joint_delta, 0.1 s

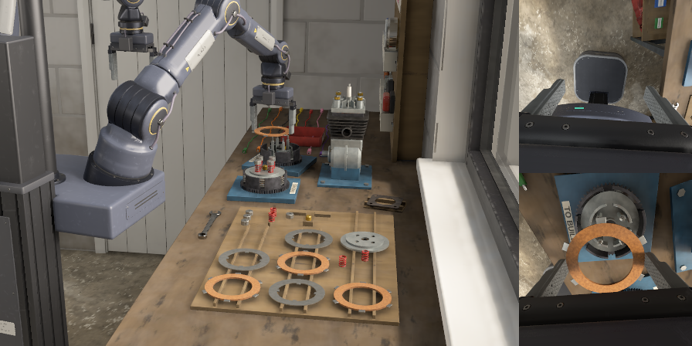R joints 5 47 -15 66 -9 64 -9, 579 -360 127, -1 0 -100, -5 -100 0, 106. L joints -47 28 -6 93 -13 74 46, 377 -20 291, 0 0 -100, 0 -100 0, 110. Torso joints 531. Base. Camera -1390 -1011 668, 90 31 -31, 33 -94 0

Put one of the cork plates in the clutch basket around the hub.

R521556507400510536491490 B500500500
